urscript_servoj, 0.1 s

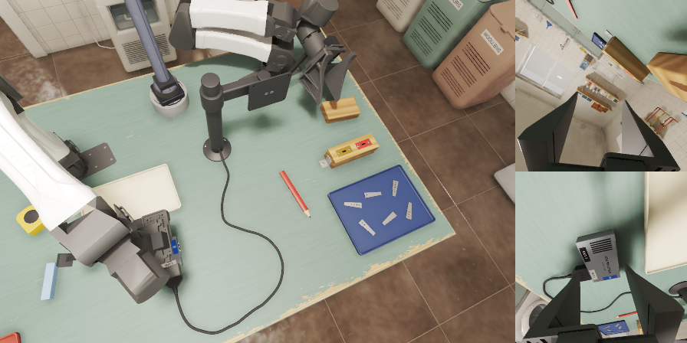R joints 12 10 106 60 78 -61, 363 -238 65, 3 21 -98, -96 28 3, 75. L joints -52 -83 172 17 33 12, 264 320 113, 98 -11 -16, 3 90 -44, 75. Camera 537 -127 742, -29 27 -92, 55 83 8
servoj([0.2121, 0.1668, 1.8469, 1.0498, 1.3680, -1.0648]) # right
rq_move(0) # right
servoj([-0.9059, -1.4501, 3.0079, 0.3053, 0.5704, 0.2119]) # left
rq_move(0) # left

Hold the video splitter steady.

servoj([0.2135, 0.1669, 1.8468, 1.0498, 1.3719, -1.0649]) # right
